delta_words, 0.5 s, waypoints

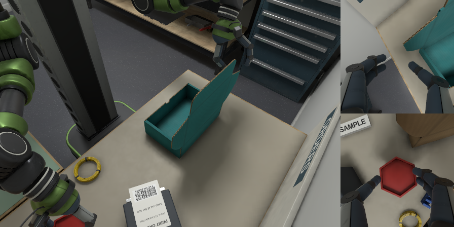R -220 550 98, -2 95 -31, -100 0 6, 71, tips 0 -44 145, 12 41 147, -12 48 147. L 226 452 568, 40 83 -39, -91 32 -25, 48, tips 0 33 145, 12 -32 147, -12 -32 146. Base. Camera 1447, 1 78 62, 100 -2 0

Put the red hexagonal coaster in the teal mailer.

R right 64 up 35 away 100 tipaway 2 ccw 2 close 15t500512499i500494500m500485499 L right 0 close 1t500500500i500499500m500500500 B500500500
